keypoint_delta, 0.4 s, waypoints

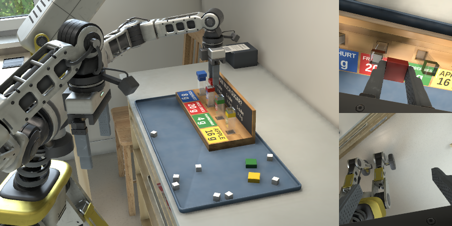R -164 447 777, 0 100 0, -16 0 -99, 110. L 116 628 1502, 0 100 0, 22 0 -98, 31. Base. Camera 1624, -3 45 89, 100 6 0

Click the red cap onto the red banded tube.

R500500500 L489507531497499514503499489 B500500500
